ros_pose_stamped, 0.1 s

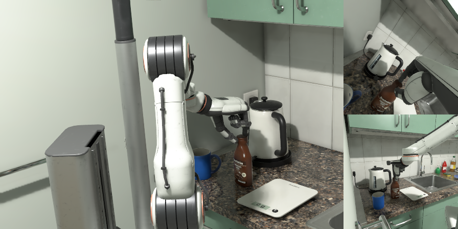R 201 554 181, 30 22 -93, 75 55 37, 9, tips 22 48 175, 22 94 178, 9 64 91, -14 61 81, -31 59 74. Camera 225 -1113 793, -14 94 -30, 99 12 -8
pose: {position: {x: 0.2006, y: 0.5540, z: 0.1811}, orientation: {x: 0.446, y: 0.875, z: 0.167, w: 0.085}}
gripper: {position: 0.0091}
thumb: {thumb_x: 0.0217, thumb_y: 0.0483, thumb_z: 0.1754}
index: {index_x: 0.0220, index_y: 0.0937, index_z: 0.1784}
middle: {middle_x: 0.0093, middle_y: 0.0639, middle_z: 0.0906}
ring: {ring_x: -0.0142, ring_y: 0.0605, ring_z: 0.0808}
little: {little_x: -0.0309, little_y: 0.0589, little_z: 0.0736}

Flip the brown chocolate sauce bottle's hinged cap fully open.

pose: {position: {x: 0.2003, y: 0.5522, z: 0.1725}, orientation: {x: 0.445, y: 0.874, z: 0.174, w: 0.091}}
gripper: {position: 0.0000}
thumb: {thumb_x: 0.0245, thumb_y: 0.0773, thumb_z: 0.1643}
index: {index_x: 0.0277, index_y: 0.0557, index_z: 0.1643}
middle: {middle_x: 0.0093, middle_y: 0.0640, middle_z: 0.0902}
ring: {ring_x: -0.0143, ring_y: 0.0607, ring_z: 0.0803}
little: {little_x: -0.0311, little_y: 0.0596, little_z: 0.0729}
